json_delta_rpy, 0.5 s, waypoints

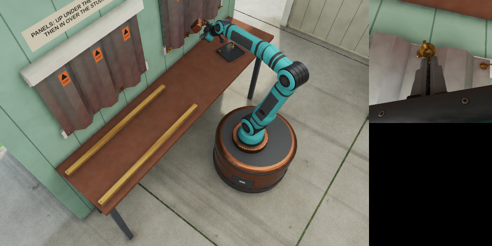R 200 -542 1017, 30 -67 -68, 69 64 -33, 3. Base. Camera 905 884 2289, -21 -54 -82, -92 40 -3

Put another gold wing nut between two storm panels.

{"arm": {"position": {"x": 179.2, "y": 80.1, "z": 101.7}, "rotation": {"roll": -29.6, "pitch": -7.1, "yaw": 17.3}, "grip": 0.00}, "base": {"forward": -0.1, "left": 0.0, "turn_left": 0.0}}
